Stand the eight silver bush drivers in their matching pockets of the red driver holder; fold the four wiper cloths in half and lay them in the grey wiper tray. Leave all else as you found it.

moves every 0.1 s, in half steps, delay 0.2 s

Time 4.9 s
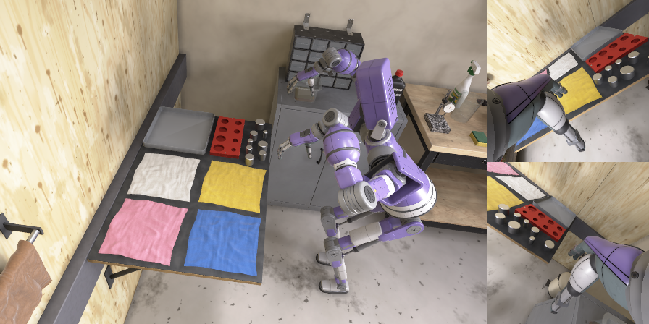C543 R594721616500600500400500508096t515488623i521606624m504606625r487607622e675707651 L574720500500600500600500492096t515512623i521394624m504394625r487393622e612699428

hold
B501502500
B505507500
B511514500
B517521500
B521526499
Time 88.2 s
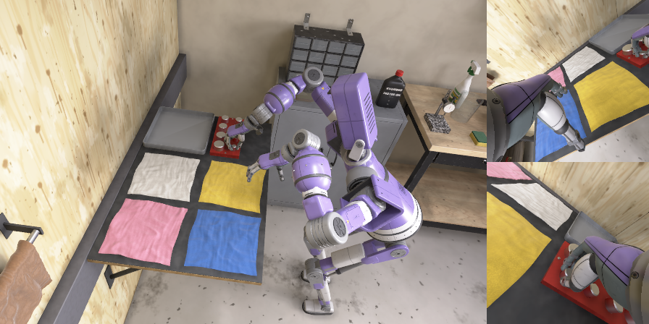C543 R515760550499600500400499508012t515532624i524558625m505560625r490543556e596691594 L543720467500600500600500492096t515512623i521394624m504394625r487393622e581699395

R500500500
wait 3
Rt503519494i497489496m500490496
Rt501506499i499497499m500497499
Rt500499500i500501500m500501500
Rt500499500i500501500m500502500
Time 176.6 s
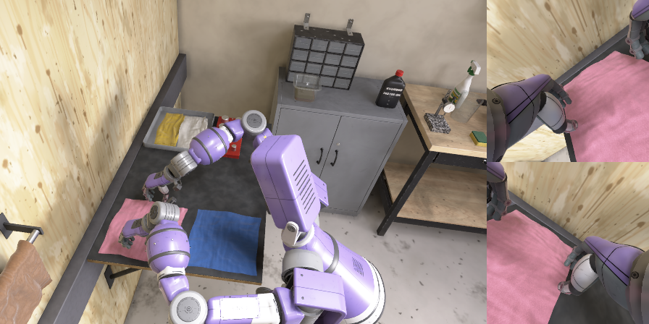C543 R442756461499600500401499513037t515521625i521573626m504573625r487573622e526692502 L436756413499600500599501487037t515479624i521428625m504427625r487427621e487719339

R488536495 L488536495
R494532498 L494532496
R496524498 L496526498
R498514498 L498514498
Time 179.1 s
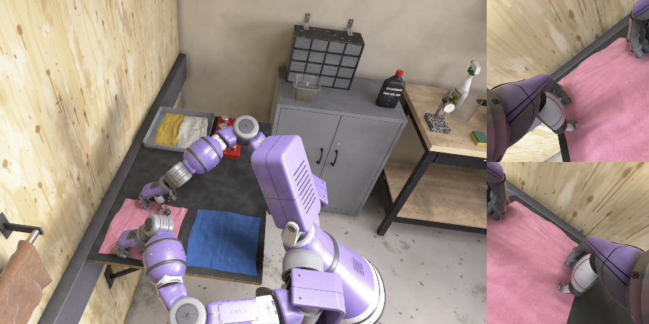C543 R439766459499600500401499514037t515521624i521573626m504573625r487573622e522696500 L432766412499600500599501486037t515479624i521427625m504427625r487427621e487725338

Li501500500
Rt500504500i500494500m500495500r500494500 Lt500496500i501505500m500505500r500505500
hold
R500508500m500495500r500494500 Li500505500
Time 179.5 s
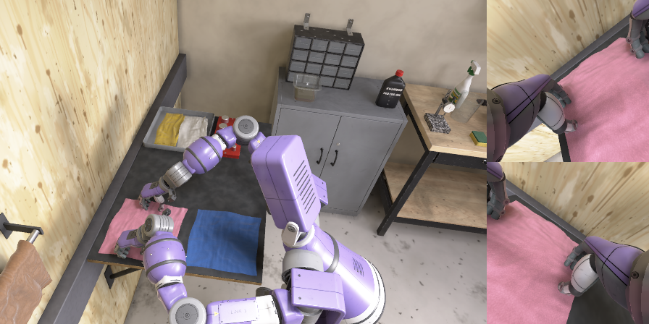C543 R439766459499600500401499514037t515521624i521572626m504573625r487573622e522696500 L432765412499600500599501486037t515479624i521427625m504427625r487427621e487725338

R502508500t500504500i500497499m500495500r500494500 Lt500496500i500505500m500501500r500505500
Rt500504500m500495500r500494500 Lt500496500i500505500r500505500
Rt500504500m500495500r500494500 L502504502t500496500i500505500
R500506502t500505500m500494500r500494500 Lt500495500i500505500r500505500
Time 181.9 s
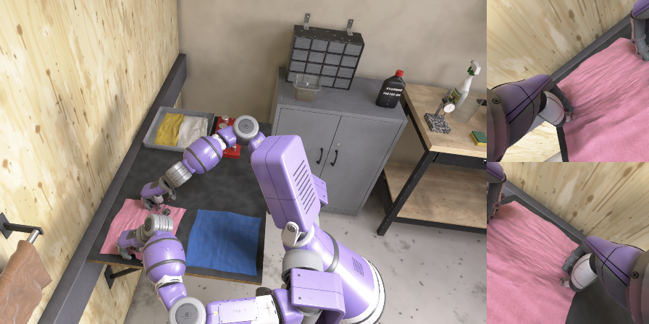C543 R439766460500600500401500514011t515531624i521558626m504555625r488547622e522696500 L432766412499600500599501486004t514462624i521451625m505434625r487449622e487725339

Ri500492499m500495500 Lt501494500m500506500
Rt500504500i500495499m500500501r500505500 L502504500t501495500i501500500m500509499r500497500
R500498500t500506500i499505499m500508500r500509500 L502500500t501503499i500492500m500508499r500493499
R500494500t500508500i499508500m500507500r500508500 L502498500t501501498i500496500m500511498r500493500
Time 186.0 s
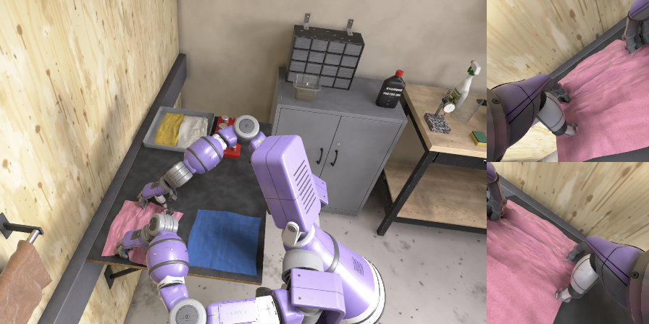C543 R440766460499600500401499514064t515507625i521586626m504586625r488587622e522696500 L436766412498600501599502490051t514484624i521419625m504416625r488421622e487726338

Rt501509500i500496500m500497500r500495500 L520508503500496498500t501503501i500502500m500504500r500504500
Rt501508500 L520508503498496498500t501504501i500502500m500504500
Rt501507500i500498500r500498500 L520508503498496498500t501504501i500503500m500504500r500503500
Rt501505500r500498500 L518508501500496500500
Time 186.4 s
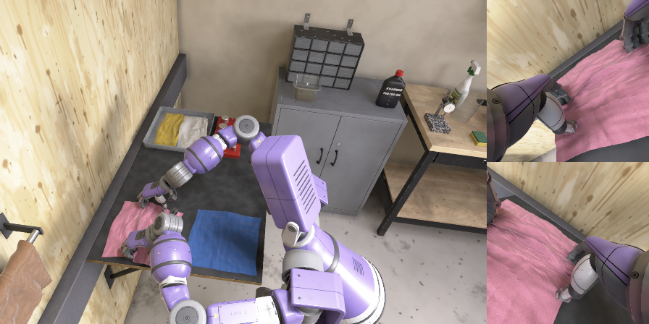C543 R440766459499600500401499514063t514507624i521584626m504586625r488582622e522696500 L439766412499600501600502492045t514480624i521421625m504419625r488426622e488726337

Rt501504500i500501500 L518508501500496500500m500504500r500502500
Rt501503500i500502500 L516508503500496498500t501504500i500502500r500502500
L514508503i500502500m500503500r500503500
Rt501503500 L512508503500498498500i500502500
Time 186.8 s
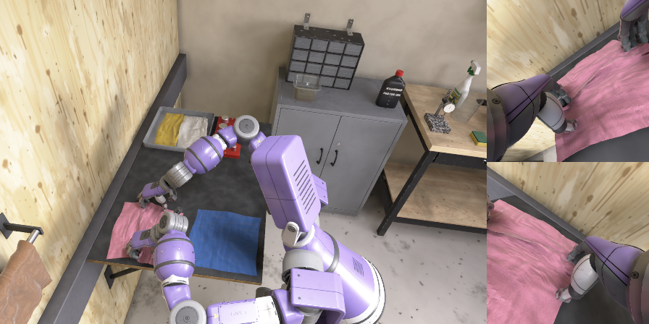C543 R440766459499600500401499514063t514507624i521583626m504586625r488580622e522696500 L443766412498600500600502496039t514478624i521424625m504422625r488429622e487726337

Rt501503500 L510508503m500504500
Rt501502500m500498500
hold
hold
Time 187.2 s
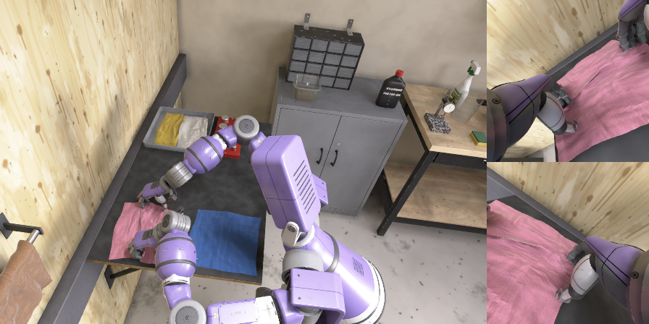C543 R440766459499600500401499514063t514506624i521584626m504585625r488580622e522696500 L444766412498600500600502497043t515481624i521425625m504421626r488431622e487726338

L504502500t500499501i500502500
L504496500t500496500i500504499m501506499
L502488500
L500478502m500504500r500501500
L498476502t500503500i500496500m500498500r500493500
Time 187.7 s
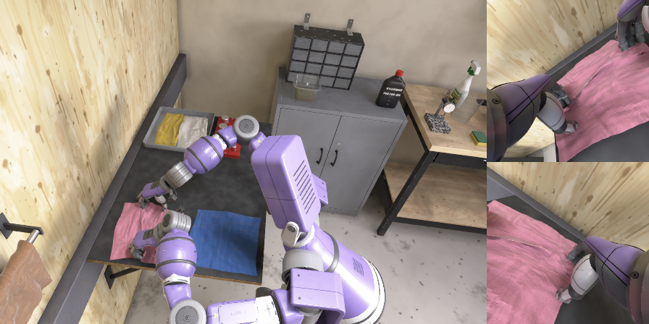C543 R440766459499600500401499514063t514506624i521584626m504585625r488580622e522696500 L444765412499600500600501497036t515478624i521428625m504426625r488431622e487725338

L496478500i500496501
L496486500m500497500
hold
hold
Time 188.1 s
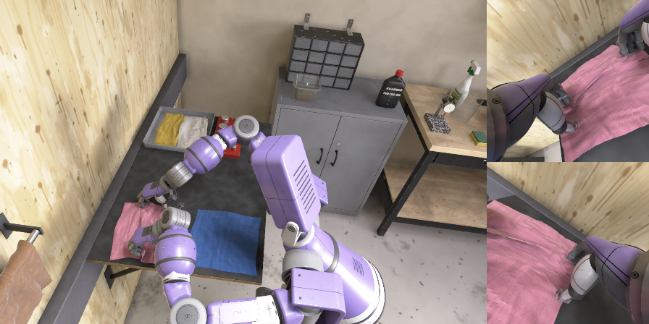C543 R440766459499600500401499514063t514506624i521584626m504585625r488580622e522696500 L444760412499600500600501497040t515480624i521425625m504425625r488425622e487724338

R500500500
hold
hold
Rr500499500
hold
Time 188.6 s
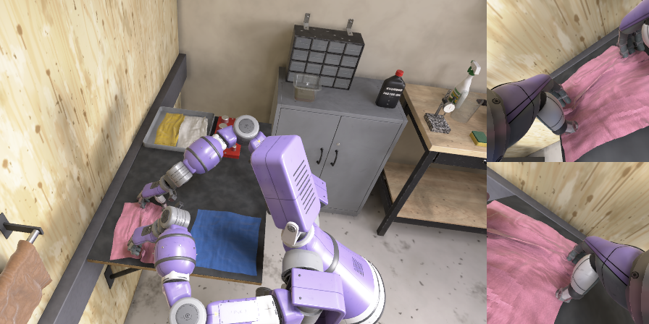C543 R439766459499600500401499514062t515508624i521584626m504584625r488580622e522696500 L444760412499600500600501497041t515481624i521425626m504425625r488424622e487723338

L498500500t500496500i500504500m500503500r500504500
L494496500500502500500i500503500m500501500
L488492499t500500501i500501500r500501500
L484492497500504500500t500499500i500502500m500501500r500502500
L480494497500506500500t501490498i500507498m500504499
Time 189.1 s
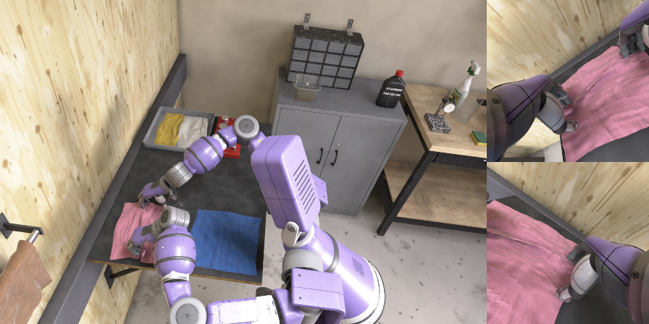C543 R440766459499600500401499514061t515508624i521584626m504584625r488579622e522696500 L443759412499600500600501496036t515478624i521428626m504426625r488427622e487723338

L478498497500506500500t500498500i500502500m500503500
L480502497500504500500t500495499i500503499m500501500
L486514499t500504501i500497501m500500501
L492522500500502500500
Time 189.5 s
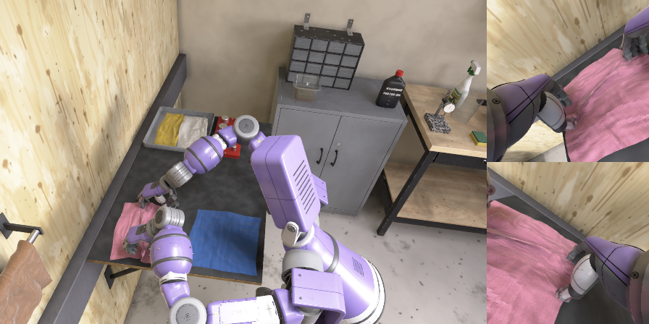C543 R440766459499600500401499514061t515508624i521584626m504584625r488579622e522696500 L439758412499600500600501492029t515474624i521431625m504429625r488429622e487723338

L496526500
L498522500500500500500
L500518500
L500512500
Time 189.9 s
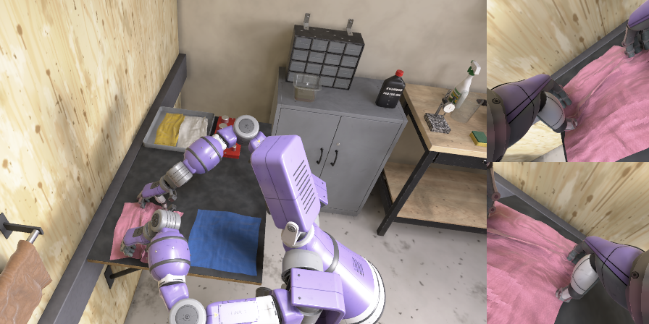C543 R440766459499600500401499514061t515508624i521584626m504584625r488579622e522696500 L437763411499600500600501491032t515477624i521429625m504429625r488429622e487726338

hold
L500502500
hold
hold
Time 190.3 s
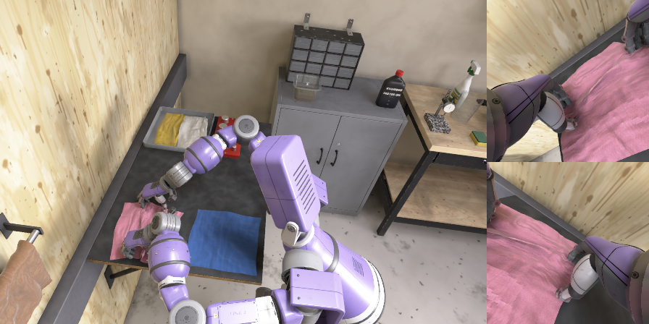C543 R440766459499600500401499514061t515508624i521584626m504584625r488579622e522696500 L437765411499600500600501491033t515477624i521429625m504429626r488429622e487726338

R498502500
R498506500r500502500 L500504500
R500508500i500501499m500501500r500505500 L500506500
R500510500t501501500m500502500r500507500 L500508500
L500508500
Ri500501500m501503500 L500510500
L500512500
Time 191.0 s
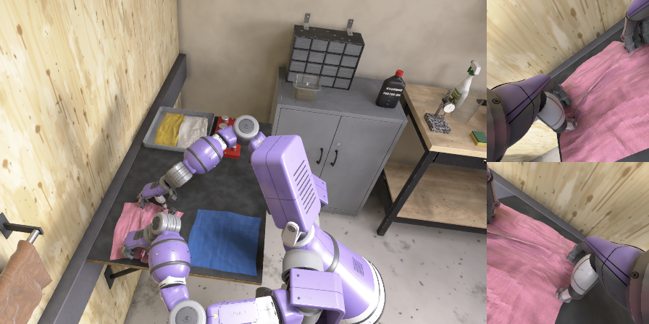C543 R439766459499600500401499514062t514507624i521585625m504584625r488585622e522696500 L438765411499600500600501491033t515477624i521429625m504429625r488429622e487727338

Rm501503501 Lt500501500m500501500
Rt501503501i500498501m500500501r500496500 L498510500
Rt501507500i500495500m500498500r500493500 Lt499501500
Rt501512500i500493500m500497500 Li501500500
Rt501517499i500492500m500496500 L500510500
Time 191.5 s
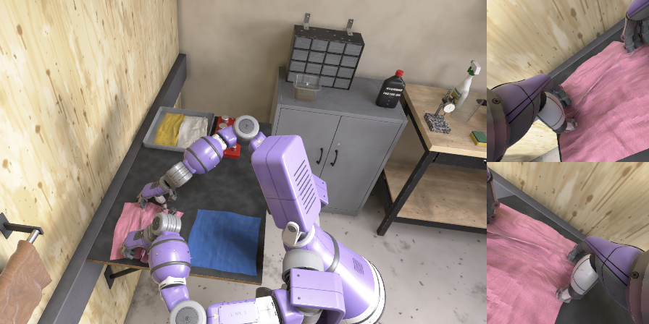C543 R439766459499600500401499514062t514508624i521584626m504585625r488583622e522696500 L437766411499600500600501491033t515477624i521430625m504429625r488429622e487727338

Rt502523497i500491499m500494499
Rt502526496i500490499m500492499r500498500
R498508502t503527495i500489498m500490499r500496500 Lt499501501
Rt502518497m500491500r500493500
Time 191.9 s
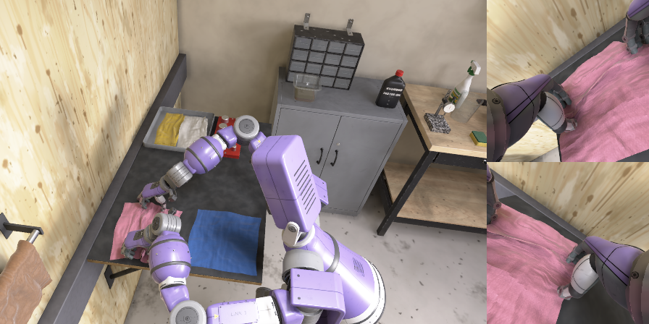C543 R440766459499600500401499514041t515521623i521573625m504580624r488579622e522696500 L437766411499600500600501491033t515477624i521430625m504429625r488429622e487727338

R500508502t500504500m500492500r500492500 Lr500502500
Rt499496502i500499500m500493500r500492500 Lt500494499i499504499m500502499r500507500
R502510500t499493503i500501501r500494500 Lt501489498i499507499m500504499
R502512500t499493502i500502501m500495500r500496500
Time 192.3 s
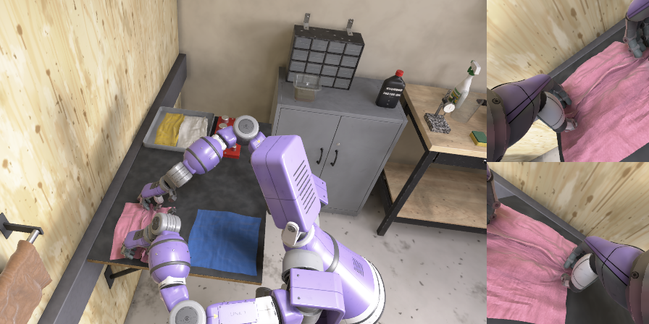C543 R439766459498600500401498514020t516536621i521566623m504575625r488570622e522696500 L437765412499600501600501491032t515477625i521430625m504430625r488431622e487727338

Rt499494501i500502501r500497500 Lt501491498
Rt499494501 L496508498t501494499r500502500
hold
Rt500494501i500502500m500496500r500502500 Li500499500
Rt500496501m500500501 Lt500492499i500501500m500501500
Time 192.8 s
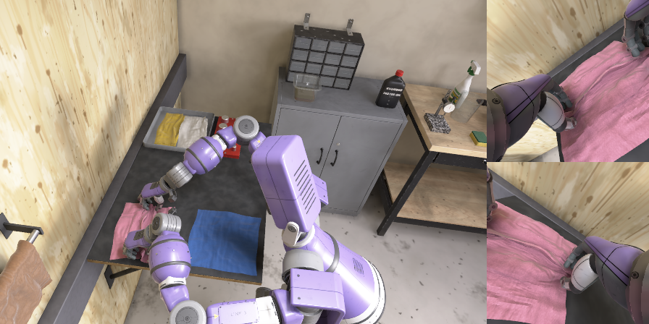C543 R439766459498600500401498514026t515530623i521569625m504574625r488566622e522696500 L438766411500600500600500491024t515474624i521436624m504433624r488437622e487727338

Rt500500501i500498500m500499500 Lt501488497i500503499m500503500r500501500
Rt500507499i500494499m500497499 Lt501484496i500506499m500504500
Rt501516496i500489498m500494499 L496510500t502482495i500507498m500505499r500502500
Rt503526490i499485496m500490498r500499500 Lt501485495i500508498m500505499
Rt503527489i499486496m500490498r500498500 Lt501492497r500502500
Ri500489496m500490498r500497500 L502508500t500496499i500504499r500502500
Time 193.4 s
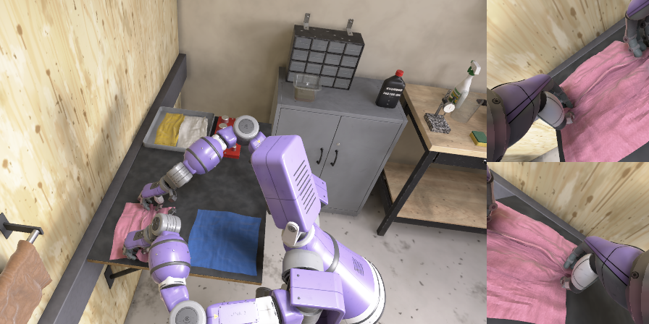C543 R439766459498600500401498514015t516538621i521562624m504573624r488568622e522696500 L437766411499600500600501491004t516459620i521442623m504437624r488439622e487727338

Rt501506498i500492498r500496500 Lt500499500i500503500r500502500
Rt501506498i500491497m500494499r500496500 L502510500t500498500m500503500r500502500
R504510500m500496500r500496500 Lt500499500r500502500
R504512500t501505499i500491498r500497500 Lt500499500
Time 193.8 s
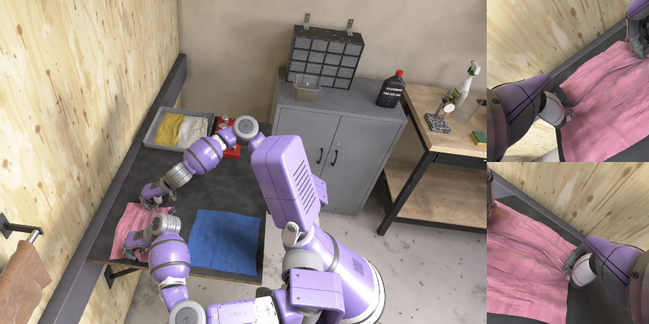C543 R439766460498600500401498514000t516550617i521558623m504565623r488564622e522696500 L437766411499600500600501491002t516458620i521442624m504439624r488441622e487727338

Rt501502500i500493498 Lt500501501i500501500m500502500r500502500
Rt501499501i500494499m500499500r500498500 Lt499503501
Rt500498502i499496500m500499501r500498500 Lt499503502i500500501m500501501
Rt500495503i499498500m500500501 Lt499504502i500499501
Rt500494503i500499500r500498500
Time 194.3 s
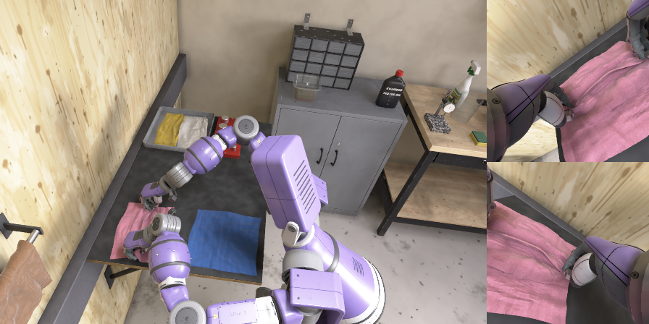C543 R439766459498600500401498514000t516548620i521557624m504563624r488559622e522696500 L437766411498600501600502491005t516461622i521443624m504439624r488444622e487727338

Rt500496502i500498500 Lm500502500r500502500
R504510500500500496500t500493502i500501500m500500501r500501500 L504510500
R506506500500500494500t499486503i500507501m500503501r500507500 L504510500498500496500t500503501
R506502500t499482503i500510501m500504501r500509500 L504508500
R504498500500500494500t499482503i500510501r500508500 L504508498498500496500t500503501
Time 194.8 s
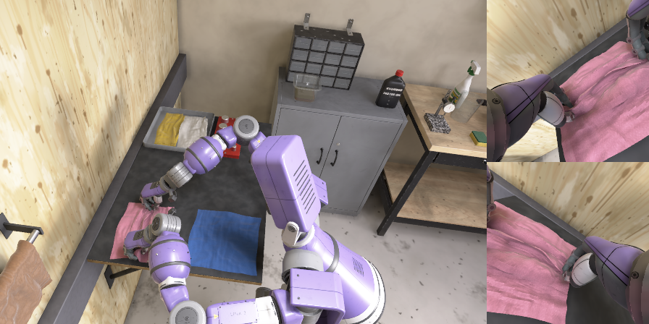C543 R439766459499600500401499514004t516542622i521559624m504565625r488560622e522696500 L437766411499600500600501491006t515462623i521443624m504439625r488446622e487727338

Rt499486501i500508501m500503501 Li500499501
R500500500t499491500 Lm500502500
Rt500498500i500501500m500501500
Rt500502500i500499500m500499500 Lm500502500r500501500
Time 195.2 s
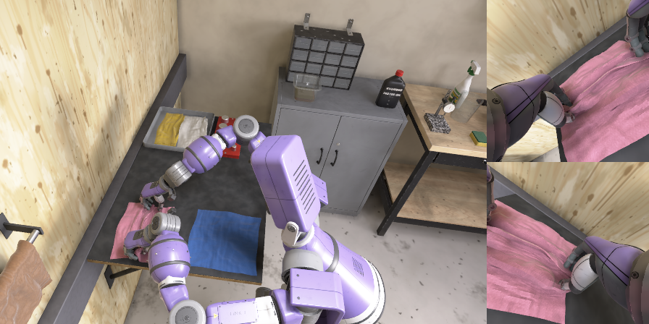C543 R440765460501600500401501514030t515523624i521569626m504568625r488568622e522695500 L437766411500600500600500491009t515464624i521442625m504439625r488446622e487727338

Rm500499500
Rt500504499i500497499r500496500
Rt500507499i500495499m500497500r500494500
Rt500505499i500496499m500498499
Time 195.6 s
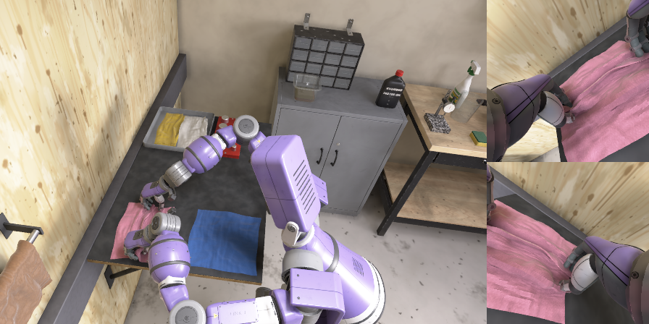C543 R440765460501600500401501514028t515525624i521568625m504568625r488567622e522695500 L437766411500600500600500491009t515465624i521442625m504439625r488447622e487727338

Rt500502500i500498500
Rr500498500 L502508500
R498502500500500502500
Rt500499500
R498502500500500502500
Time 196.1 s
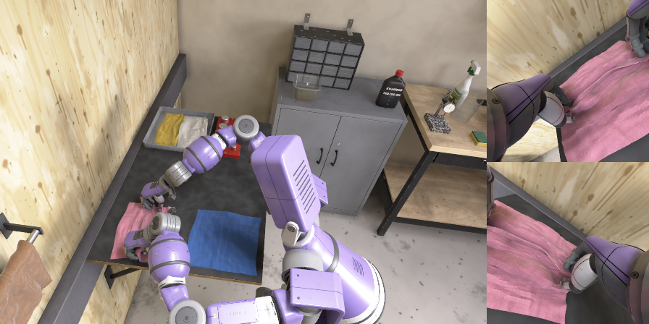C543 R440765460501600500401501514021t515529624i521564625m504566625r488562622e522695500 L437766411500600500600500491009t515465624i521442625m504439625r488447622e487727338

hold
R498502500t500499500i500501500
hold
Rm500500501
